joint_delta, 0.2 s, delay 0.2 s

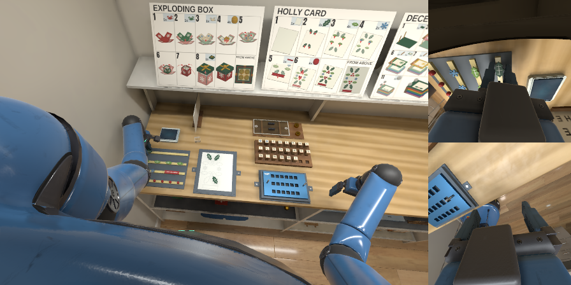R joints 19 18 79 0 -97 -19, 521 -367 117, 0 0 -100, 0 -100 0, 94. L joints 43 25 52 0 -76 49, 434 544 21, 0 0 -100, 100 4 0, 23. Torso joints 814. Base. Head 23 58. Camera 94 27 919, 49 21 -85, 39 -92 0

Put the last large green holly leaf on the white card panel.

R500500500500500500500 L494477563500460526477 B500500500
